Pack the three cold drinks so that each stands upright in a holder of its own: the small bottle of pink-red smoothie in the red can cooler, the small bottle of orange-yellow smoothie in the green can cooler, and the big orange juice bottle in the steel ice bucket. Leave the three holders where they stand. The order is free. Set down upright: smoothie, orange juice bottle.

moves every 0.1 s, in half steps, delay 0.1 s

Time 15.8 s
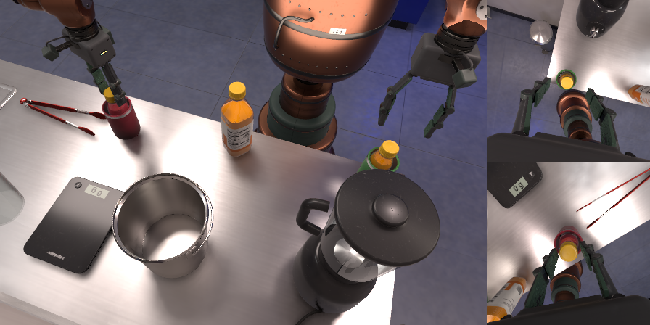C559 R418663402500600500422500563054e418601489 L590640361494598483406500533085e680590395

hold
R501482502497498505531
R502462501494496508500
R508436500488494510500
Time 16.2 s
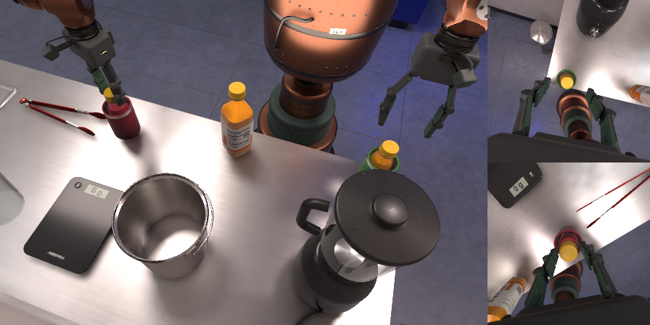C559 R418662402500600500422500562054e418601490 L590640361494598483406500533085e680590395

R516420499484492511500
R535414498483490511500
R555416494481488514500
R578428489481488514500
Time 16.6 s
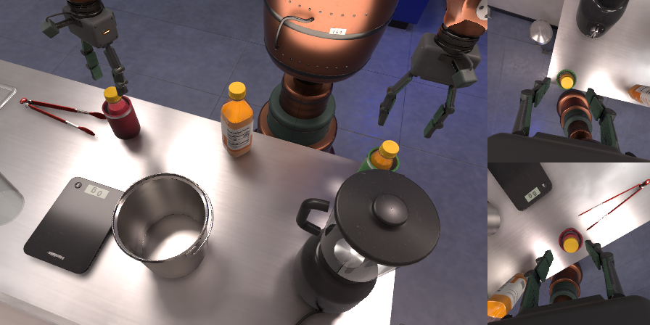C559 R422648402492599489419500558085e418595495 L590640361494598483406500533085e680590395

R595438484481488512500
R611452481483488511500
R620460481482488510500e508480477
R626470481480488510500
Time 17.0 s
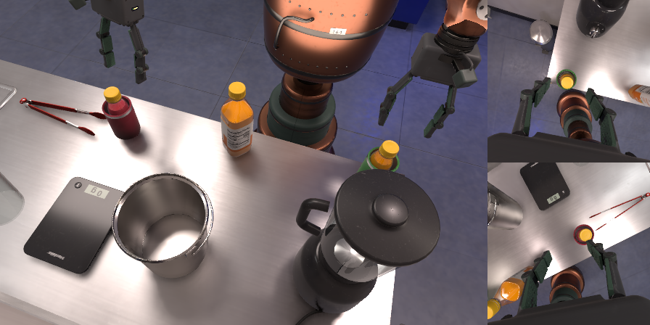C559 R439638399485596477415499552085e419591493 L590640361494598483406500533085e680590395

R630474480480488510500
R634478479480488510500
R635480478480488508500
R635484478480488508500
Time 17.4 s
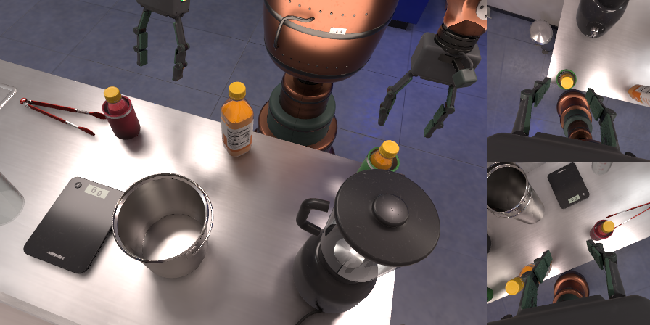C559 R461633395481591465411499546085e421589484 L590640361494598483406500533085e680590395

R634488479480488508500
R634490479480488508500
R630494480480488508500e547482407
R609498482480488508500
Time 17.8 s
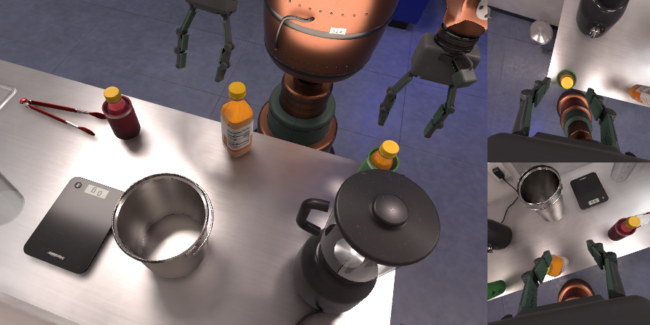C559 R482631392479586453409499541085e426588472 L590640361494598483406500533085e679590395

R582500488479488506500
R548504494483490505500
R523504499486494502500
hold
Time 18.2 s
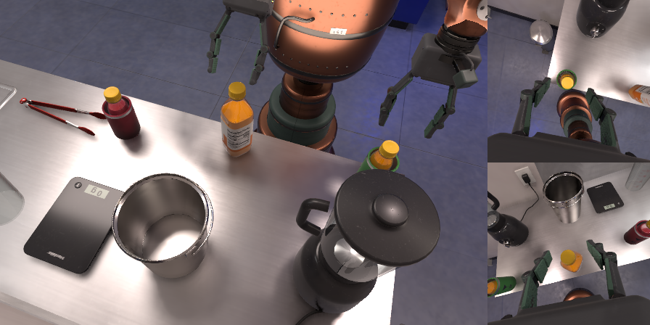C559 R498631389478578442406499535085e432586461 L590640361494598483406500533085e680590395

hold
R500498500500498500500
hold
hold
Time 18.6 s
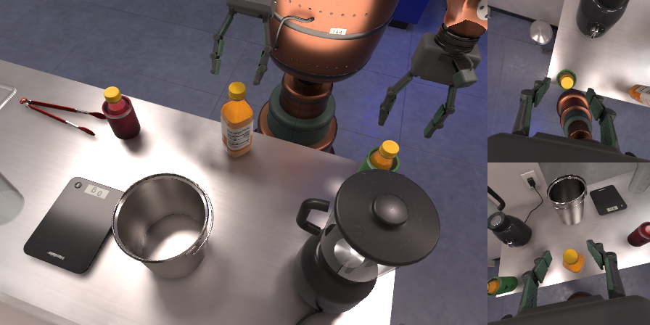C559 R499631389479576439406500533085e432586460 L590640361494598483406500533085e680590395

R502518499
R501534498500500500491
R503550497
R501552498500500500478
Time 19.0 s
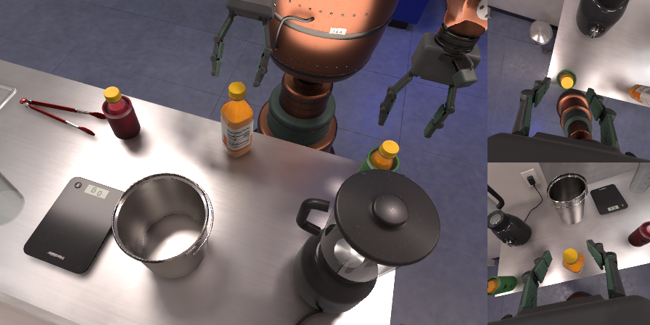C559 R499634389479577439406500533084e432587460 L590640361494598483406500533085e680590395

R500544500
R501530502
R501516502
hold
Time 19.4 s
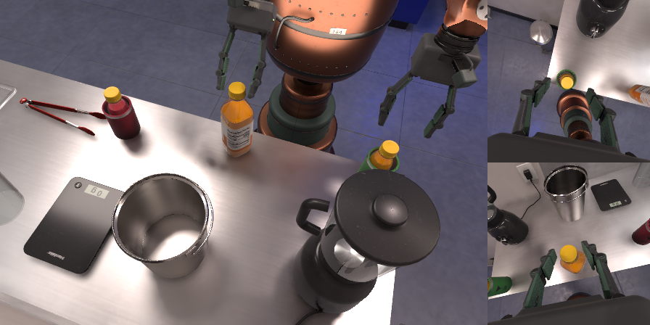C559 R499642388479577439406500533062e432591459 L590640361494598483406500533085e680590395

hold
R500500500500500500463
hold
hold
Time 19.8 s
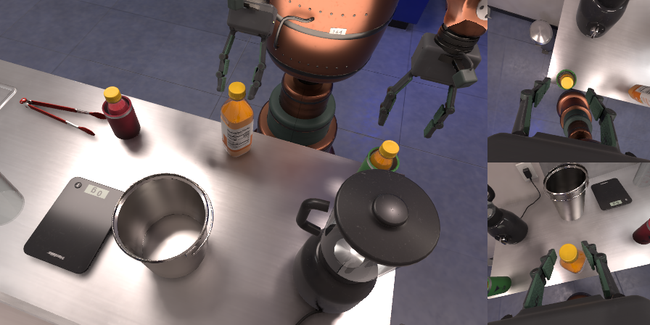C559 R499643389479577439406500533062e432592459 L590640361494598483406500533085e680590395

hold
hold
hold
hold
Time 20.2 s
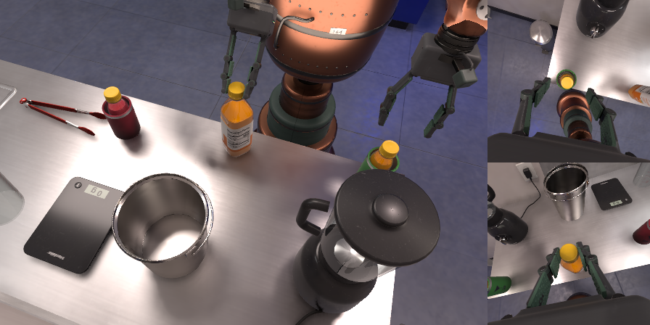C559 R499643388479577439406500533039e432592459 L590640361494598483406500533085e680590395

hold
hold
hold
R498482501
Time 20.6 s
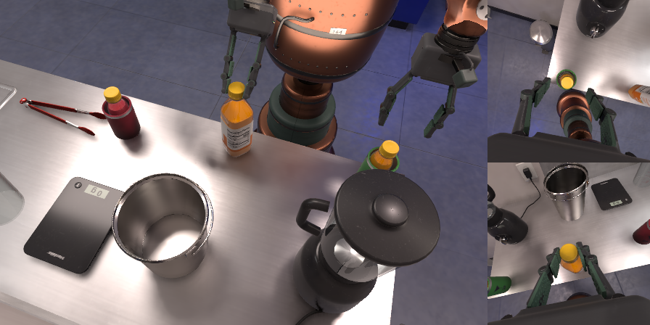C559 R499643388479577439406500533039e432592459 L590640361494598483406500533085e680590395

R498460501
R497424497
R498394492
R493372485
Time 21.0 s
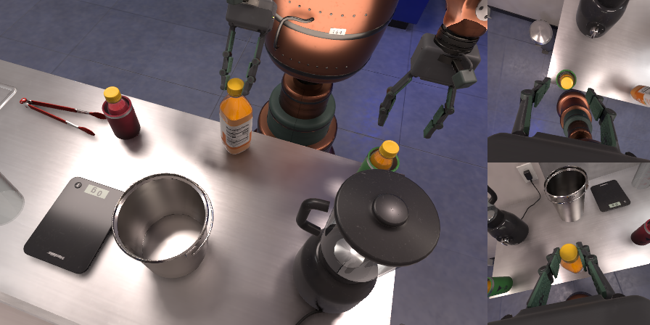C559 R499636388479577440406500533039e432587460 L590640361494598483406500533085e680590395

R489368476 L501500502
R480372462
R475380451
R469390438
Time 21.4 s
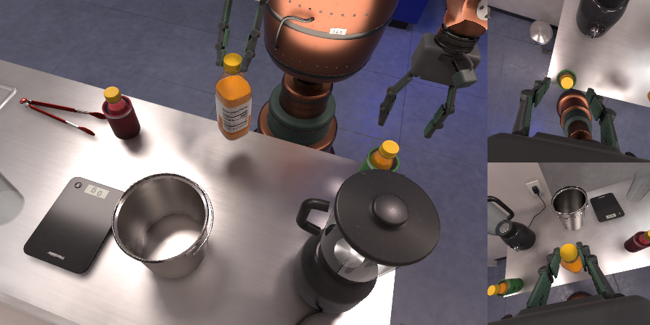C559 R496614383479577440406500533039e435579461 L590640361494598483406500533085e680590395

R464402427
R458414415
R450426404
R446440397
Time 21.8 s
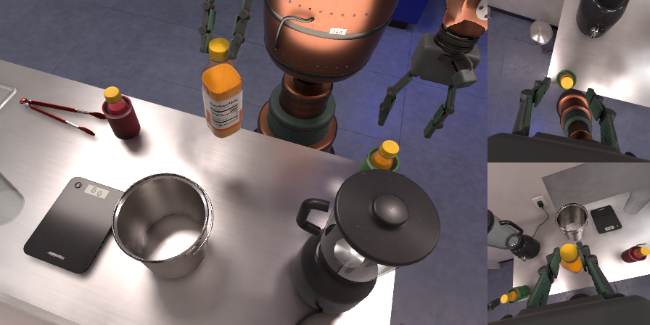C559 R491599372479578440406500533039e437576459 L590640361494598483406500533085e680590395

R444450391
R441460386
R440470382
R439480380
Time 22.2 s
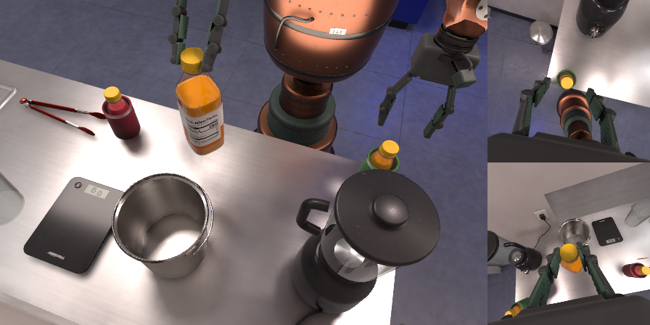C559 R481590352479578441406500533039e443574452 L590640361494598483406500533085e680590395

R439486379
R439490379
R442496382
R450500402
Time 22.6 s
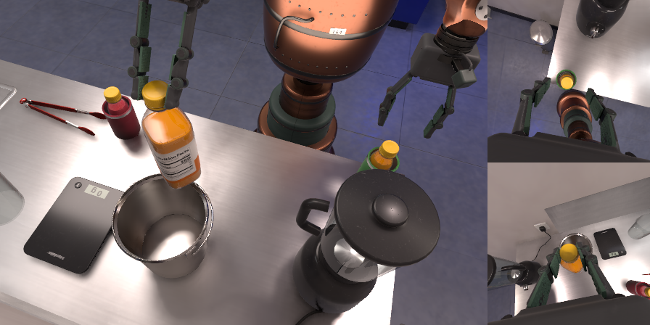C559 R468588328480578441406500533039e456575439 L590640361494598483406500533085e679590395

R464504427
R479502458
R492498481
hold
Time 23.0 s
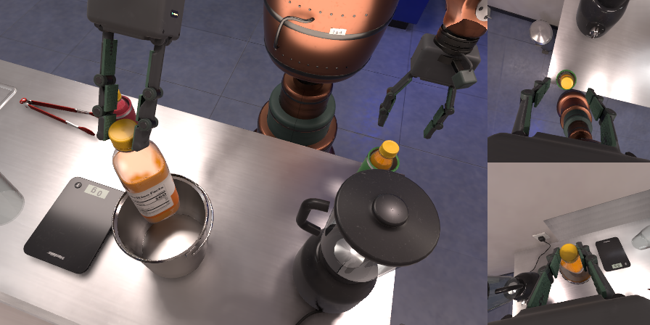C559 R462590316479577440406500533039e463575434 L590640361494598483406500533085e679590395

R502494501
hold
hold
hold
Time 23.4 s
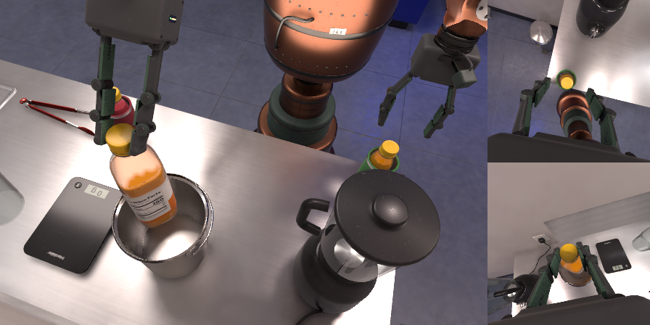C559 R462590315479577439406500533039e463575434 L590640361494598483406500533085e680590395

hold
R504492505
hold
R502492506
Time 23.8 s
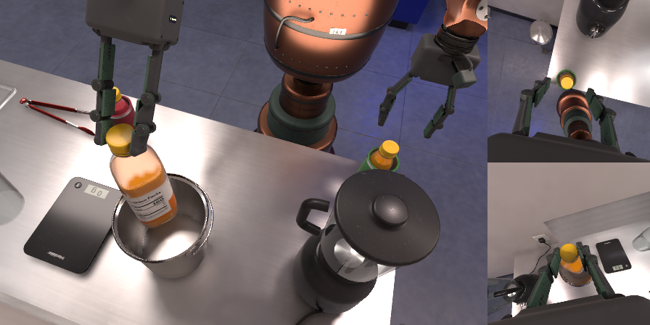C559 R462590315479577439406500533039e463575434 L590640361494598483406500533085e680590395

hold
hold
hold
R501510504
